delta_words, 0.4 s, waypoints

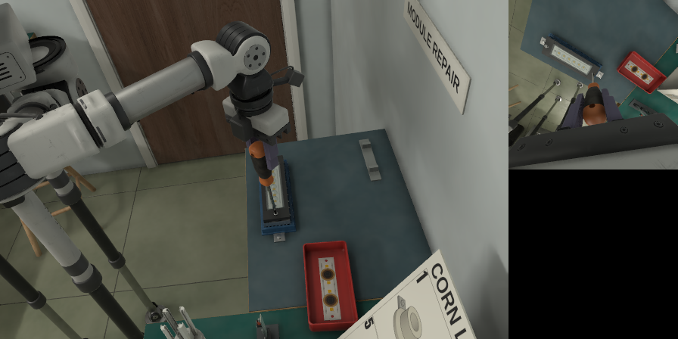R -71 549 584, 0 100 0, 71 0 -70, 31. Camera 759, -11 70 71, 99 16 0

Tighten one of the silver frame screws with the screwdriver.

R left 1 down 2 away 2 cw 55 close 10
